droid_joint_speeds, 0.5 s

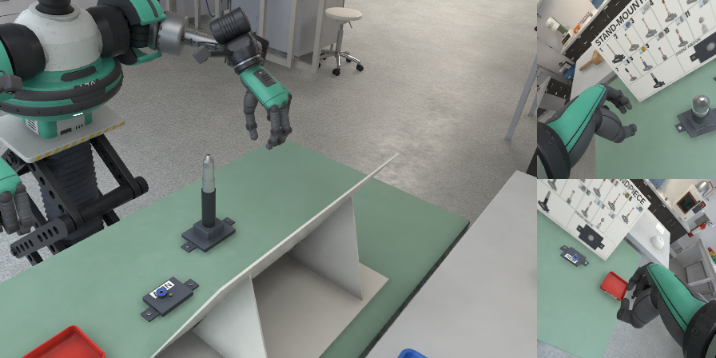R joints 27 101 -5 119 88 -64 30, 472 -369 198, 0 0 -100, 100 0 0, 8, tips 17 30 105, 18 62 107, 6 43 74, -10 40 66, -21 39 59. L joints 85 34 -56 103 51 -98 54, 564 98 194, 0 0 -100, -100 0 0, 29, tips 15 -25 124, 23 -69 126, 6 -69 125, -10 -40 66, -22 -39 60. Torso joints 220. Base. Camera 1063 -594 656, -48 69 -55, 80 60 6

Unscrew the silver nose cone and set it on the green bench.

[0.00, 0.00, 0.00, 0.01, 0.00, 0.00, 0.01, 0.88, 0.000, -0.004, 0.002, -0.001, 0.008, 0.001, 0.000, 0.000, 0.003, 0.001, -0.001, 0.000, 0.000, 0.000, 0.000, 0.00, 0.01, 0.00, 0.01, 0.00, 0.00, 0.00, 0.68, 0.000, 0.000, 0.000, 0.000, 0.000, 0.000, 0.000, 0.000, 0.000, 0.000, 0.000, 0.000, 0.000, 0.000, 0.000, 0.000, 0.056, -0.017, -0.112]
